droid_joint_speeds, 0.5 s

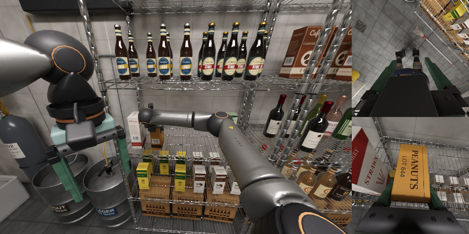R joints 101 42 -102 77 -128 80 83, 646 -388 123, 53 -52 -68, -69 -72 1, 59. L joints 130 -1 -91 77 129 -97 80, 342 -66 249, 0 0 -100, 0 -100 0, 80. Torso joints 382. Camera 110 -62 472, 68 -61 -40, -66 -75 0

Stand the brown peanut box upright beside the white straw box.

[-0.04, 0.00, -0.01, 0.01, -0.03, -0.03, 0.04, 0.32, 0.00, 0.00, 0.00, -0.01, 0.00, 0.00, 0.00, 0.00, 0.000]
